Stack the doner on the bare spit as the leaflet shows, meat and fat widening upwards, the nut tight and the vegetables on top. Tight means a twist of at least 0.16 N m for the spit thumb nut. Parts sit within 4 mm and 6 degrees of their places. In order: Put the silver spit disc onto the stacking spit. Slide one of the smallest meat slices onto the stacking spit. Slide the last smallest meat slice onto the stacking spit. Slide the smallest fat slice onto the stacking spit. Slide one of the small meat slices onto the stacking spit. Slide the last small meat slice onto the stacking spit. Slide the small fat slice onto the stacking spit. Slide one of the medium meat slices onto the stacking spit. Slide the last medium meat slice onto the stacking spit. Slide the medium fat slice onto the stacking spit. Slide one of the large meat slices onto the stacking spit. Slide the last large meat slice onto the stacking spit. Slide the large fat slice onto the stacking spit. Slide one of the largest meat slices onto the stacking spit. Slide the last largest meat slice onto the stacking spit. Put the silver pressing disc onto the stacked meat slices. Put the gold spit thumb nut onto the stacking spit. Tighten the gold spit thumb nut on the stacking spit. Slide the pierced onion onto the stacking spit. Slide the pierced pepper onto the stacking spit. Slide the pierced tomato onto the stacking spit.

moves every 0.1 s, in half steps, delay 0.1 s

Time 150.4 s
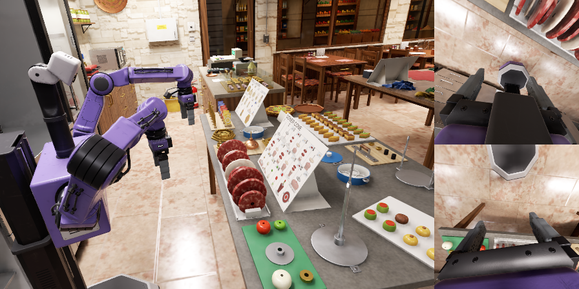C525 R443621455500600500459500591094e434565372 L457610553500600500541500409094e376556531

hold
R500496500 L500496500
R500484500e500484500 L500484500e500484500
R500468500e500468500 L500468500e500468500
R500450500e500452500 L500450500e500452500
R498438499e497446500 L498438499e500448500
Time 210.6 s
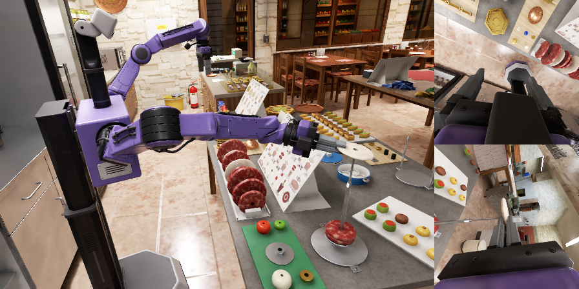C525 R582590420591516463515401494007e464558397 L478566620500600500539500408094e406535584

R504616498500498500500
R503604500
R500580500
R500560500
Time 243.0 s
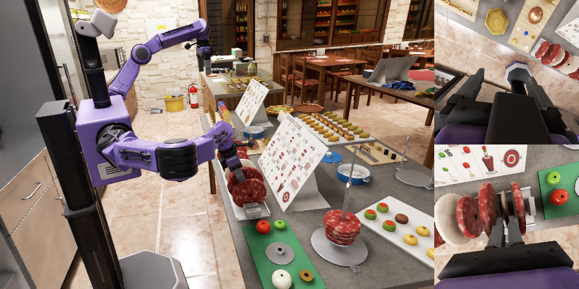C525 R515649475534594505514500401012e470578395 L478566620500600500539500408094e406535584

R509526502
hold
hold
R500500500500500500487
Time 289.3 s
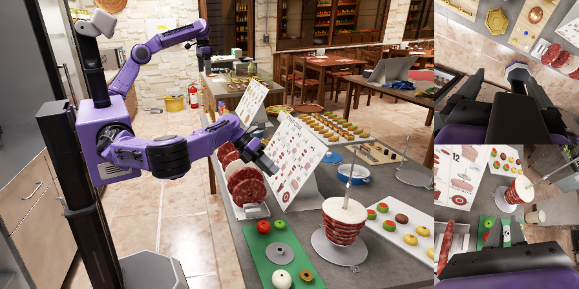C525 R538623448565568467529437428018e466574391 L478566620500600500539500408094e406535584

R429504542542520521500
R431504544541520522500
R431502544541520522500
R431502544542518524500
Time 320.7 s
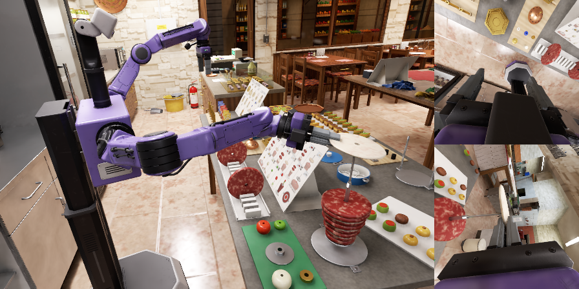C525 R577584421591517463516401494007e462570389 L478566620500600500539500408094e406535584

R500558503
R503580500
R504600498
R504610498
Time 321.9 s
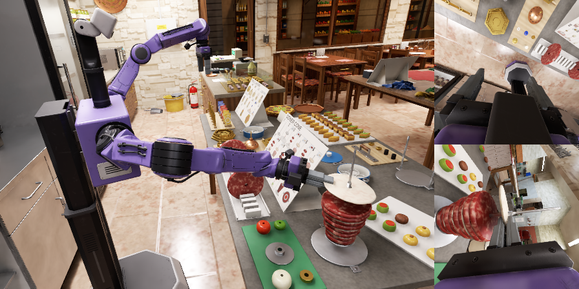C525 R577621421592515463514401494007e469576393 L478566620500600500539500408094e406535584

R500540500498500493514e515514513
R500526500498500496505e506512505
Re505506504
hold
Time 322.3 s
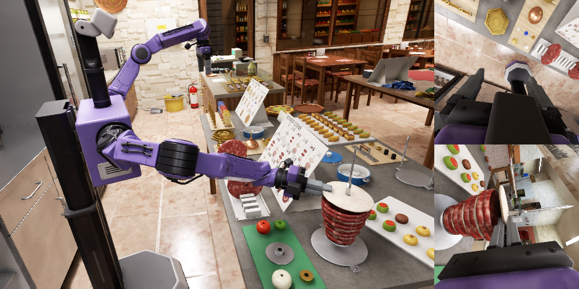C525 R577626421592512463511401496007e470578395 L478566620500600500539500408094e406535584

hold
hold
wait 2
R485498507
R469494512
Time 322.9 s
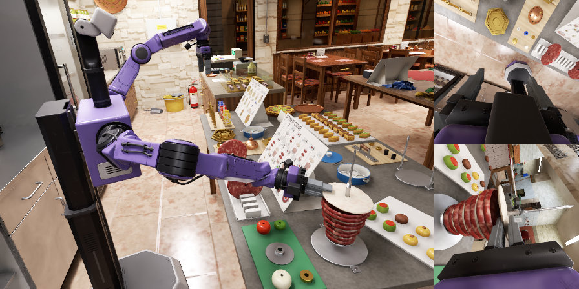C525 R577626421592512463511401496012e471578395 L478566620500600500539500408094e406535584

R449490525504502501500
R438482534509504504500
R436476547520510510500
R439472557529514514500
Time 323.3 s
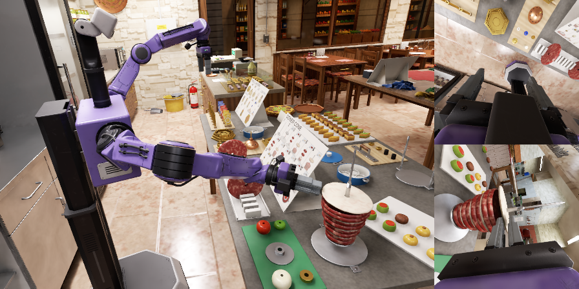C525 R569624426592515463513401492012e468578392 L478566620500600500539500408094e406535584

R442474562536516519500
R440480565539518521506
R437488563541518522500
R433496560542520521500
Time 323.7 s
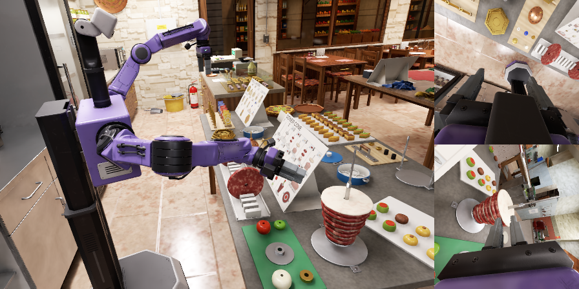C525 R557620437584535459522408468018e468573393 L478566620500600500539500408094e406535584

R432502559542520521500
R432506559542520521500
R432506559541520522500
R432508559541520522500
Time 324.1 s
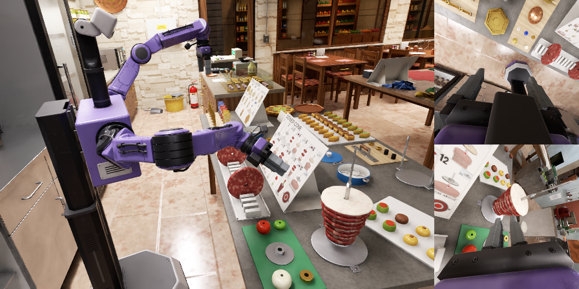C525 R546621447574554461527422444018e469570396 L478566620500600500539500408094e406535584

R432508559541518522500
R431508561542518521500
R431506561543518522500
R431506561543520522500
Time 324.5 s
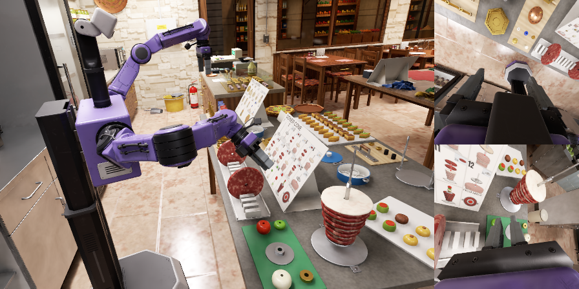C525 R535622456564569467529439426018e469569397 L478566620500600500539500408094e406535584

R429506562542520524500
R431506564541520522500
R430504565542518521500
R431504564542518521500
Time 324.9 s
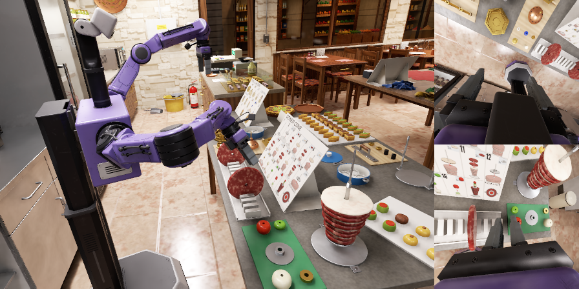C525 R522623468550584481525465410018e471570398 L478566620500600500539500408094e406535584

R431504564543518522500
R434506563541518522500
R446520557537516520500
R462534549531514515500
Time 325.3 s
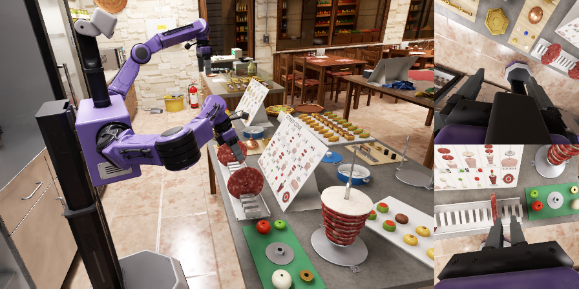C525 R512623477540592496519487403018e471572397 L478566620500600500539500408094e406535584

R486550532522510511500e509534502
R504556518
R512548507
R510534503
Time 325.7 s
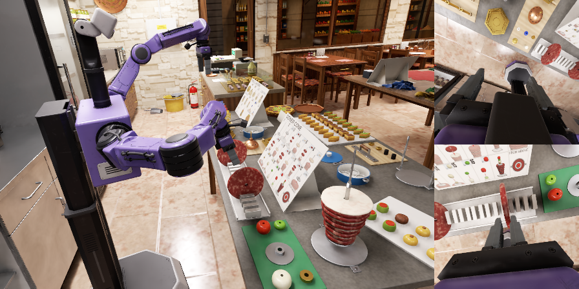C525 R510632482534594505514500401018e473577398 L478566620500600500539500408094e406535584

hold
R502506501
hold
hold
hold
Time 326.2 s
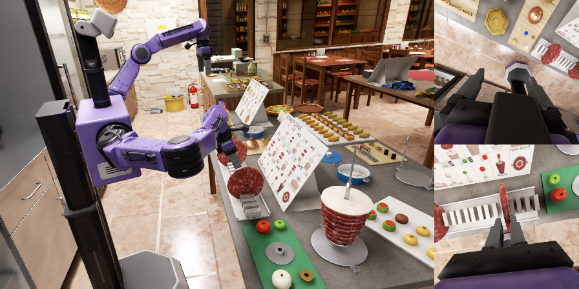C525 R511634483534594505514500401018e473578398 L478566620500600500539500408094e406535584

R503508500
R507520500
R512536501
R516548502
R516546502
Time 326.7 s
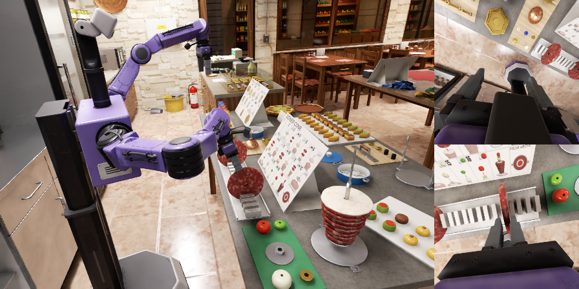C525 R512638483534594505514500401018e473579399 L478566620500600500539500408094e406535584

R513538502
R509520502
R503510500
R500502500
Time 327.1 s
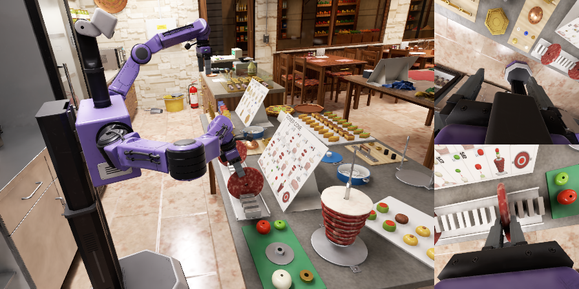C525 R514644483534594505514500401018e475581400 L478566620500600500539500408094e406535584

R500500500500500500481
hold
hold
R500502500
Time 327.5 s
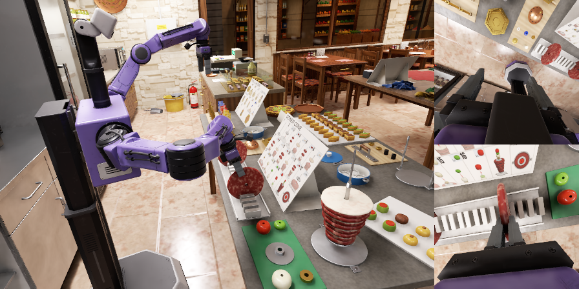C525 R514644483534594505514500401014e475581400 L478566620500600500539500408094e406535584

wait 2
R500488500
R500470500
R503436500
R504408501
R506382502
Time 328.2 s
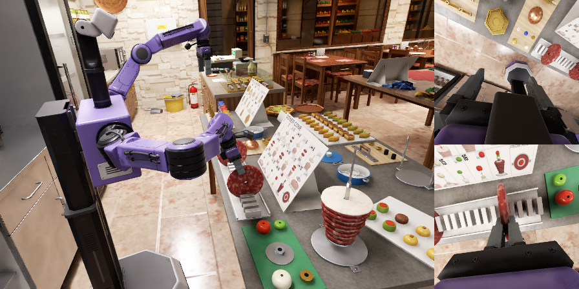C525 R514640483533594505514500401014e474580400 L478566620500600500539500408094e406535584

R506368502
R509362502
R513364499497498498500
R519382491490494493500
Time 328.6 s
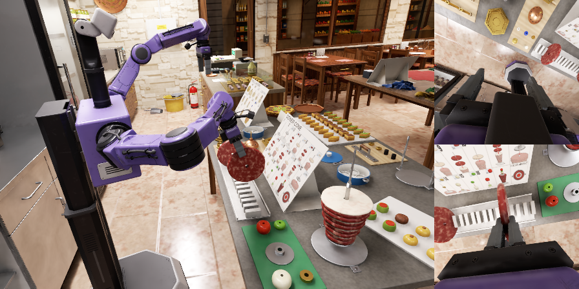C525 R516619483533594505514500401014e473572400 L478566620500600500539500408094e406535584

R525404479481490489500
R532434466472488484500
R538454458466486482500
R540468455463484480500
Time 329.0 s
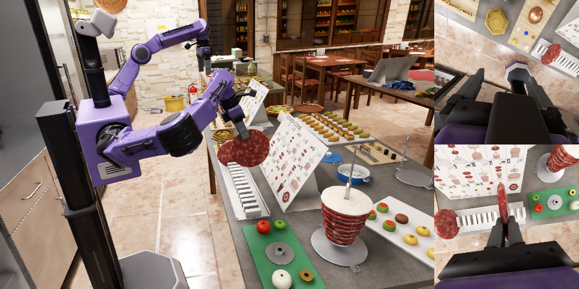C525 R519602480538592498518490402014e472564403 L478566620500600500539500408094e406535584

R541470454461482479500
R541472454459482478500
R541470454459482478500e492480504
R541470454458482479500
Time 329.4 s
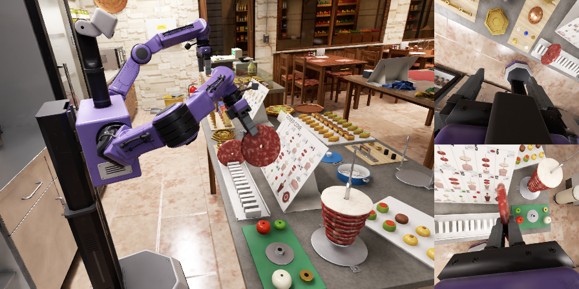C525 R527596471551584480526463411014e469558404 L478566620500600500539500408094e406535584

R542470456460482480500
R542470456458482479500
R542470456459482478500
R542468456459482478500
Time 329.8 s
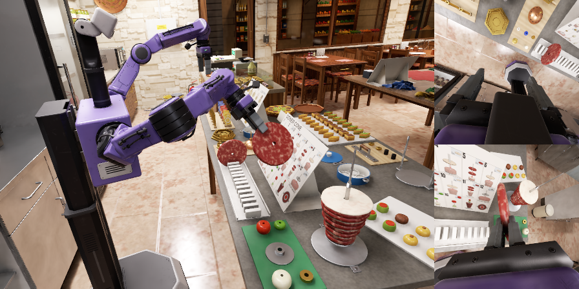C525 R534592465561573469529443423014e468556404 L478566620500600500539500408094e406535584

R541466458461482479500
R541466458461482479500
R540468460459482478500
R540468460459484478500
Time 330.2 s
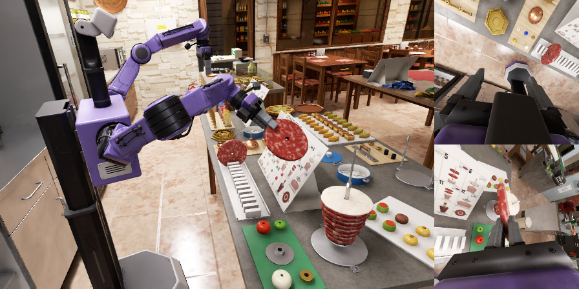C525 R541587457573556461528424442014e466554402 L478566620500600500539500408094e406535584

R540468460458484479500
R540468460460484480500
R542466456460482480500
R553470445463482480500
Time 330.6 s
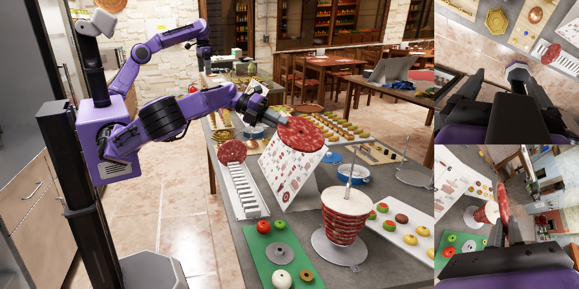C525 R548581450583536458522409465014e463554399 L478566620500600500539500408094e406535584

R568474428464484481500
R583484414472488484500
R590492405479492487500
R590500405484494491500
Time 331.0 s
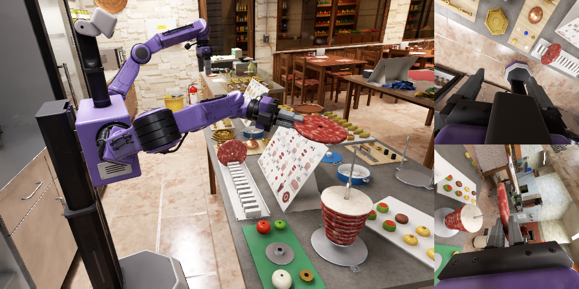C525 R561577437591517461514402488014e461561391 L478566620500600500539500408094e406535584

R582506412488496493500e501546478
R559518437492496494500e502536487
R534530460495498496500
R515532483
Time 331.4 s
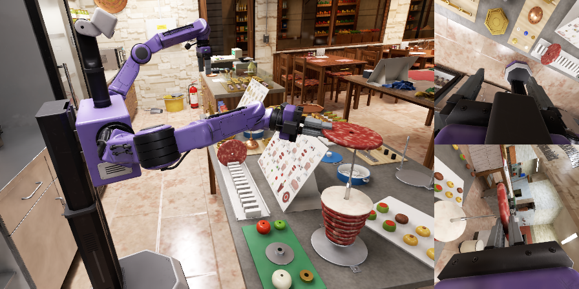C525 R574578424592512463511401495014e461567389 L478566620500600500539500408094e406535584

R504522495
hold
R497504500500500497500
hold
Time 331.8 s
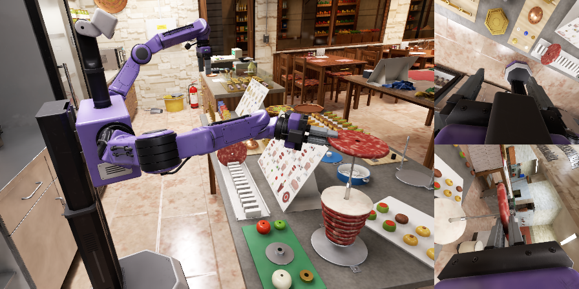C525 R576583422592511463510401496014e461569389 L478566620500600500538500408094e406535584

hold
hold
R499508502
R499524502
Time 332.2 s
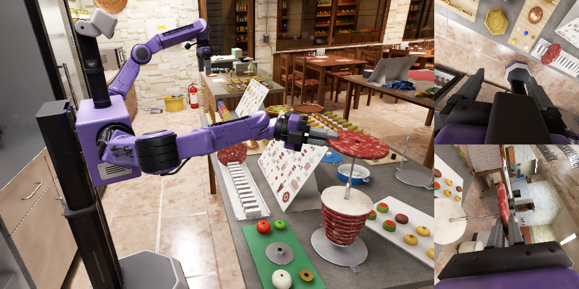C525 R576583422592511463510401496014e461569388 L478566620500600500539500408094e406535584

R499546502
R500566500498500499500
R501592498
R504608498
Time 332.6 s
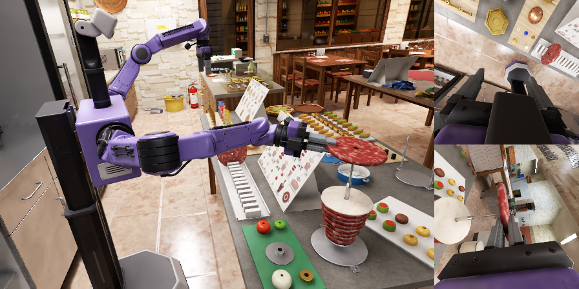C525 R576590422592510463510401496014e462570389 L478566620500600500539500408094e406535584

R504612498
R501600498
R500578500
R500560500
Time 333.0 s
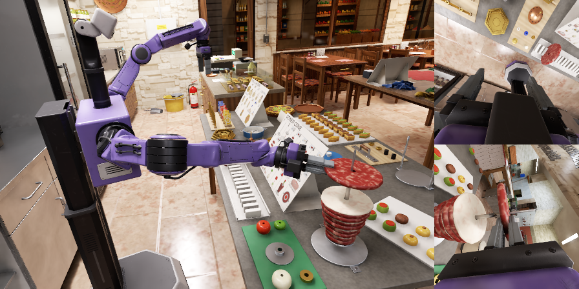C525 R576610422592510463509400496014e467573392 L478566620500600500539500408094e406535584

R499546502
R501552498
R500544500
R500540500500500500515
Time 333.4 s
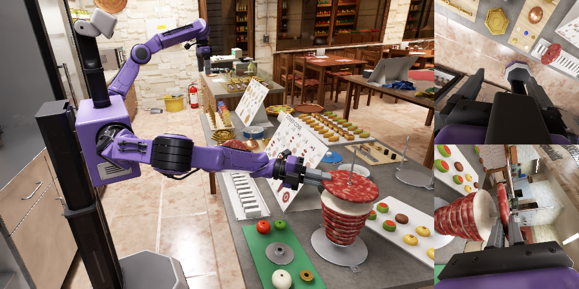C525 R576619422592510463509401496014e469574394 L478566620500600500539500408094e406535584

R500528500500500500505
hold
hold
hold
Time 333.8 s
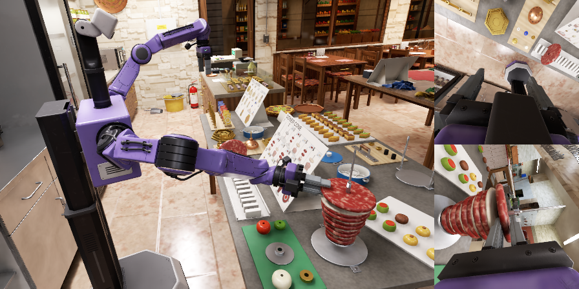C525 R576623422592510463509401496019e470575396 L478566620500600500539500408094e406535584

hold
hold
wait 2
R484496505
R469494512
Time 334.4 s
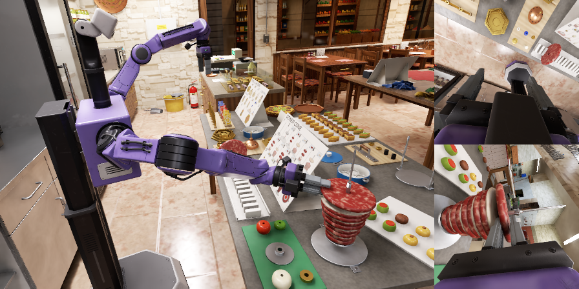C525 R576623422592510463510401496019e470575396 L478566620500600500539500408094e406535584

R449490525503502502500
R438482537509504504500e485498484
R435476554520508510500
R436472567529514514500
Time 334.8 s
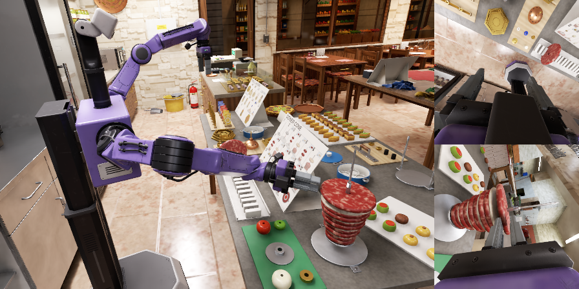C525 R568622426592513462511401493019e468574393 L478566620500600500539500408094e406535584

R439474584537516517500
R436482597539518521500
R433490612539518521500
R430498622539518521500
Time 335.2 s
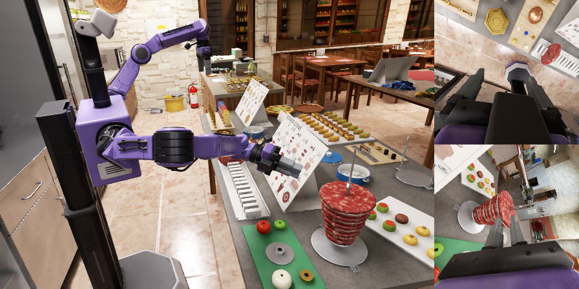C525 R557618440586530459519406471019e469570396 L478566620500600500539500408094e406535584

R428504628539518521500
R429508631539518521500
R429512631537516520500
R429512631537516520500
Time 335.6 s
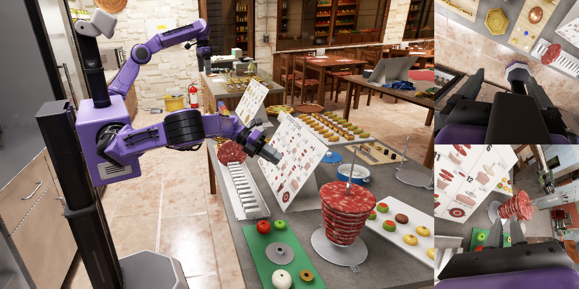C525 R545618462577549459526418449019e475564408 L478566620500600500539500408094e406535584

R429512631537516520500e532502578
R429510634537516520500e531508580
R429510634537516520500e528514580
R429510634537516520500
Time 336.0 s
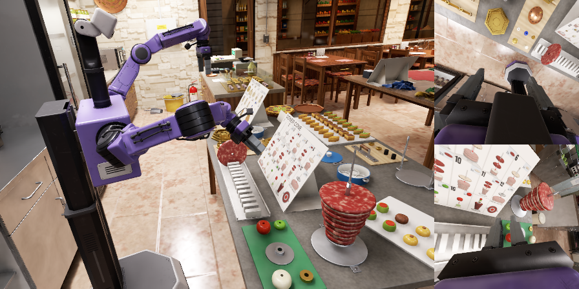C525 R533620484567565465528434430019e480563422 L478566620500600500539500408094e406535584

R429510634537516520500
R429508634539516518500
R428508636539516518500
R428508636540516520500
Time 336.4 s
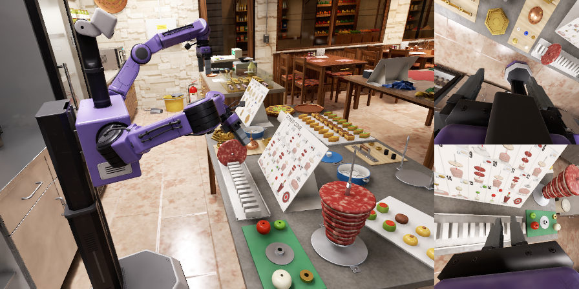C525 R521621507556579475527454415019e484565436 L478566620500600500539500408094e406535584

R428508636539516521500
R428508636539516521500
R428506636537516520500
R430510632539516518500
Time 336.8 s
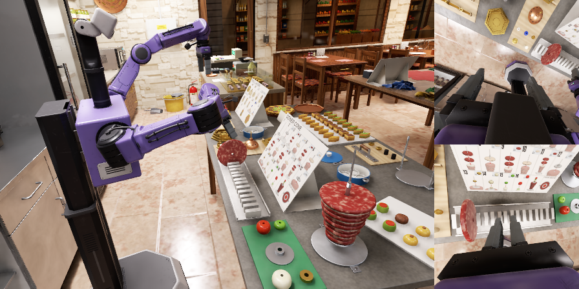C525 R509622529544589488522477405019e485570450 L478566620500600500539500408094e406535584

R442522623535514516500
R458538605529512514500
R482552571520508510500
R502558538e500554517
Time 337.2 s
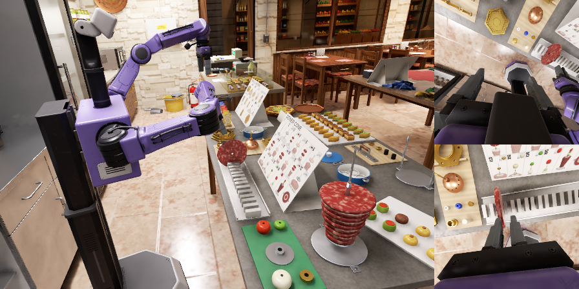C525 R499626549535593502515496401019e484578463 L478566620500600500539500408094e406535584

R511550513
R509534504
R506516502
hold
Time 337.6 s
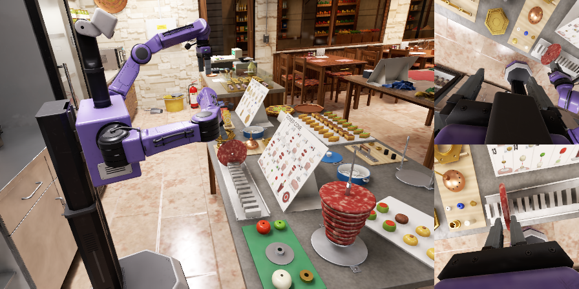C525 R501634552534594504514500401019e483585466 L478566620500600500538500408094e406535584

hold
hold
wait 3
R503508500
R507518498
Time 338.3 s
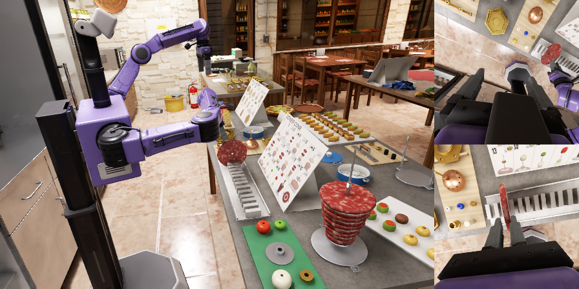C525 R501634553534594505514500401019e483585466 L478566620500600500539500408094e406535584

R514536498
R517546500
R516548502
R513538502
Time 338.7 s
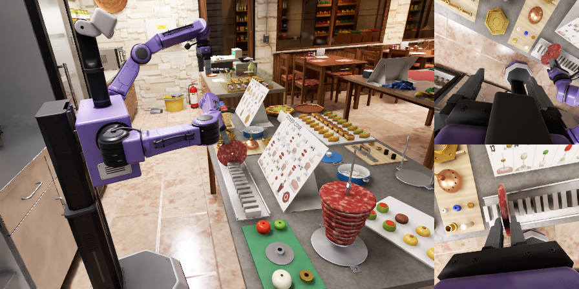C525 R503640553534594505514500401019e484588466 L478566620500600500539500408094e406535584

R507522500
hold
hold
R500500500500500500481
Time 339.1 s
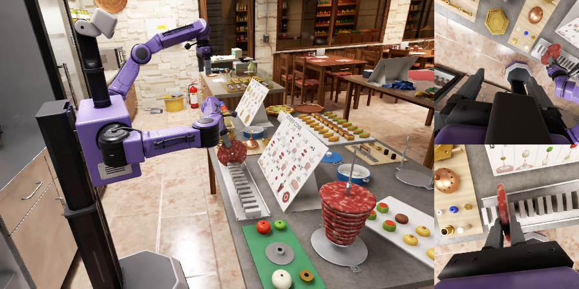C525 R504644553534594505514500401019e484591466 L478566620500600500539500408094e406535584

R500500500
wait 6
R501502498
hold
hold
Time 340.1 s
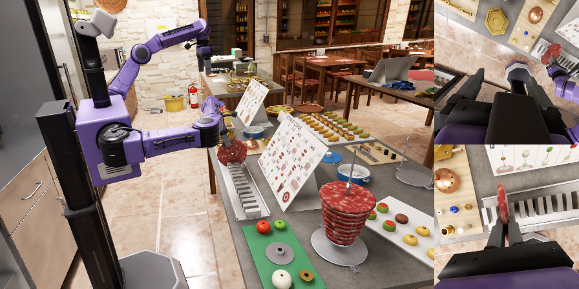C525 R504644553534594505514500401014e484591466 L478566620500600500539500408094e406535584

R501488498
R503470500
R510440497
R518418489495498496500
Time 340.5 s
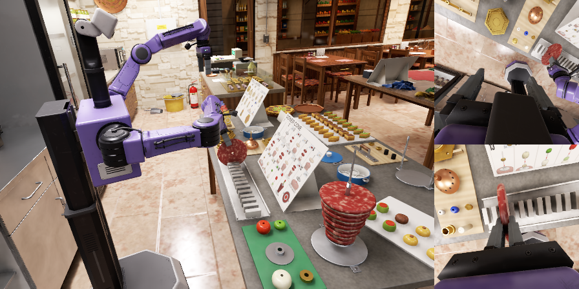C525 R505642553533594505514500401014e484590466 L478566620500600500539500408094e406535584

R535410456486494492500
R550414422473490485500
R560424395466486482500
R562432385463482480500
